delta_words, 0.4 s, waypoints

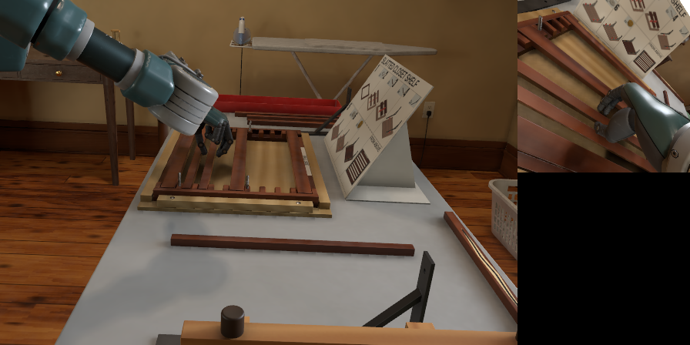R -98 420 1166, 0 100 -3, 100 0 1, 21, tips 15 29 124, 24 65 125, 7 66 125, -10 43 56, -22 41 51. Base. Camera 464, 2 38 93, 100 -5 0

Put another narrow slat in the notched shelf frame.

R right 28 up 30 near 29 tipaway 1 open 6t500497500i500501500m500501500r500498507l500498505 B500500500
